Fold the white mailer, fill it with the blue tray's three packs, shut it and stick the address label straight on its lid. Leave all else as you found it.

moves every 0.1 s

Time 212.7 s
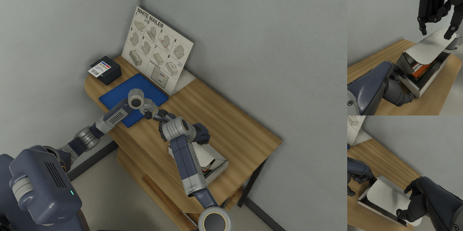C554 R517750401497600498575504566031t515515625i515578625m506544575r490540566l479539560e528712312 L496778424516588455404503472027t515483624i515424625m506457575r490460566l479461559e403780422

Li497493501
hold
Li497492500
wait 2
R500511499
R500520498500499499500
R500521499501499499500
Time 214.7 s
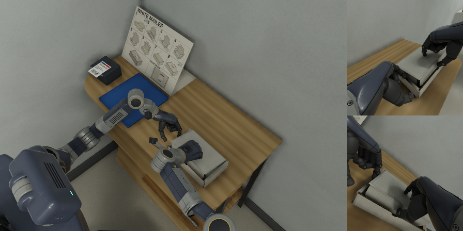C554 R516774399516597515573478565029t515516625i515576626m507544569r490540561l479540555e532723308 L496778424516588455404503472027t515483624i515424625m506457575r490460566l479461559e403780422

Rt500501500m500500501r500501500
Ri500498500r500500501l500499501
Rt500501500m500500502r500500502l500499502
R501502499498500502500m500500502r500500502
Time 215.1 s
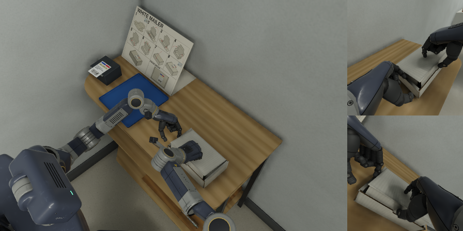C554 R515774399515598514573480565030t515515625i515577625m506544570r490541561l478540555e532722308 L496778424516588455404503472027t515483624i515424625m506457575r490460566l479461559e403780422

R500504499496500505500i500499500m500500502r500500502l501500502
R499507498493500508500i500498500m500500502 Li498492501
R499508498491500510500i501500500r500500501
R499508499490500511500i500499500m500500501r500500501l500500501
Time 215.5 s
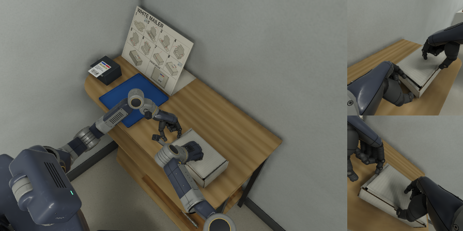C554 R515776398505600505574493566030t515516625i515578626m506544572r490541564l479539558e532723309 L496778424516588455404503472027t515483624i515424626m506457575r490460566l479461559e403780422

R500507500491500510500t500499500i500500499m500500502r500500502l500500502
R500507500492500509500i500499500
R500505499494500506500e499500503 Li497491500
hold
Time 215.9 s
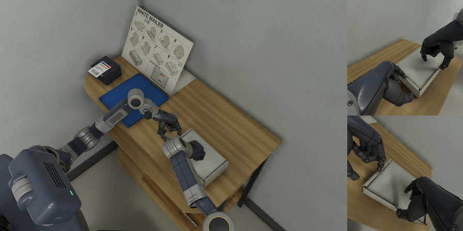C554 R515777398494600495575508566031t515515625i514579625m506544574r490541566l479539559e531724311 L496778424516588455404503472027t515483624i515424626m506457575r490460566l479461559e403780422

Ri501498500
R500507499
R500505499i501497500 L501508499t500496500i499501500
R500498499 L499501500t500488500i500511500
R502489499499498502500i501497501 L497492502500499503500t501492499i501509499m500499499r500500499
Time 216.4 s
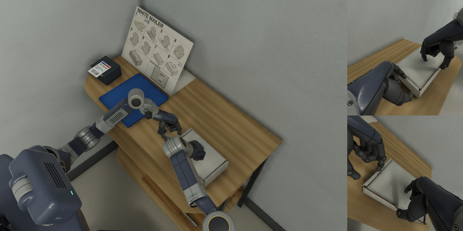C554 R515777398493600494574509566031t515515625i515580625m506544574r490541566l479539560e531724311 L496778424515588455404503472025t515481625i515424626m506457575r490460566l479461559e403779422

R506485500500493503500 L489485506501498501500t501481495i502522494m500500497r500500497l500500498
R509487499501488504500i500501500 L479481512504497498500t503470489i505531488m500500497l501500497
R512491499502484505500 L468484519506495496500t503471488i505528488m500500497r500500497e476500504
R514493500502483506500 L461488526507493495500t499512504i498487505m500500502r500500502l500500502
